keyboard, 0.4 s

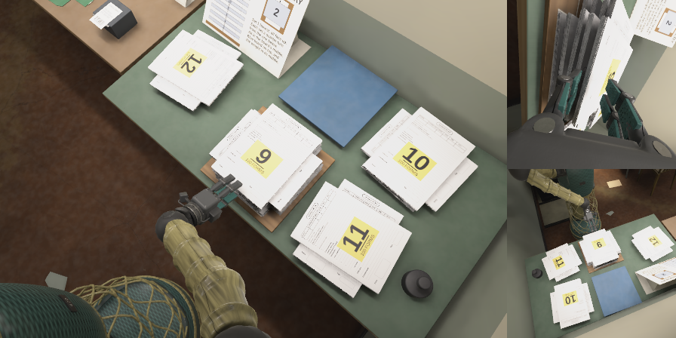R -140 1030 327, 57 54 62, 36 -84 40, 44. Base. Camera 1160, -6 93 35, 100 7 0

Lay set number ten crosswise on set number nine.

> a21 r35 s22 z16
